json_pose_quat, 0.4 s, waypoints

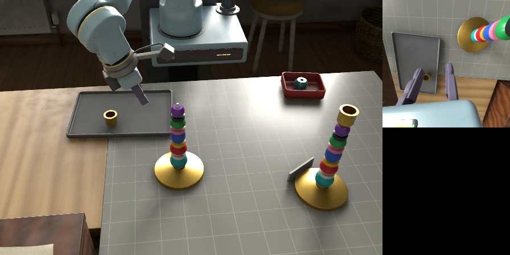R 632 -128 150, -8 34 -94, 97 25 1, 44. Camera 1293 -91 656, -74 8 -67, 10 100 0
{"arm": {"position": [0.632, -0.128, 0.150], "rotation": [0.137, -0.600, -0.780, -0.113], "gripper": 0.044}}

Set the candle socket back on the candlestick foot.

{"arm": {"position": [0.582, -0.164, 0.106], "rotation": [0.076, -0.239, -0.968, -0.023]}}
